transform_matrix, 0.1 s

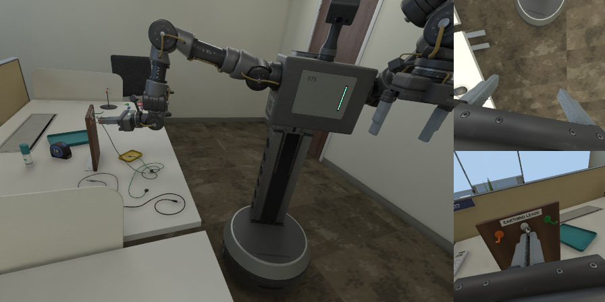R 170 -856 189, 13 -98 -12, -99 -13 3, 5. L 544 11 413, 0 0 -100, 0 100 0, 110. Camera 1007 -397 549, -89 5 -45, -1 99 13
right matrix: 0.048 -0.991 0.127 0.170 -0.120 -0.132 -0.984 -0.856 0.992 0.031 -0.125 0.189; gripper: 0.005
left matrix: -1.000 0.000 0.000 0.544 0.000 1.000 0.000 0.011 0.000 0.000 -1.000 0.413; gripper: 0.110

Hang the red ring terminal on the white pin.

right matrix: 0.047 -0.991 0.127 0.169 -0.120 -0.132 -0.984 -0.856 0.992 0.031 -0.125 0.189; gripper: 0.022
left matrix: -1.000 -0.001 0.000 0.544 -0.001 1.000 0.000 0.012 0.000 0.000 -1.000 0.413
